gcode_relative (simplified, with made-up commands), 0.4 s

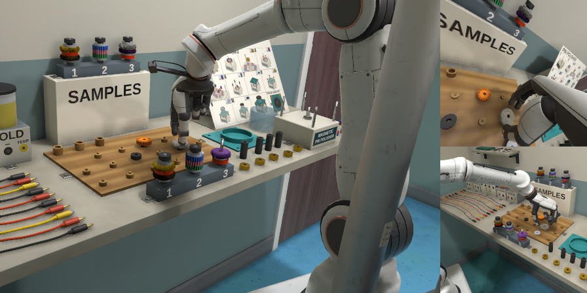R 669 57 48, 0 0 -100, 95 -32 0, 51, tips 21 30 176, 34 103 178, 9 103 178, -14 57 94, -30 55 85. Base. Camera -360 558 463, 80 -49 -36, -49 -87 10

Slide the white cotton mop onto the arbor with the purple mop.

G91 G1 X0.2 Y0.3 Z-21.4
